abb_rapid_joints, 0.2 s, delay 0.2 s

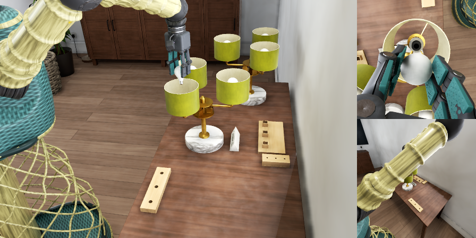R joints 148 46 30 115 -60 -67 -164, 650 -309 415, 0 0 -100, -44 90 0, 42. Torso joints 689. Base. Camera 144 -1369 937, 35 77 -53, 89 -46 -7
MoveAbsJ [148.1,46.1,29.6,114.9,-59.5,-67.1,-164.4], vmax, fine, tool0;
g_MoveTo 41.8;
Set_torso [688.8];
Set_base [0.0,0.0,0.0];

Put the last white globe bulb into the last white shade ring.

MoveAbsJ [147.5,45.9,29.3,115.0,-59.9,-66.4,-164.4], vmax, fine, tool0;
g_MoveTo 39.7;
Set_base [-0.1,0.0,0.0];
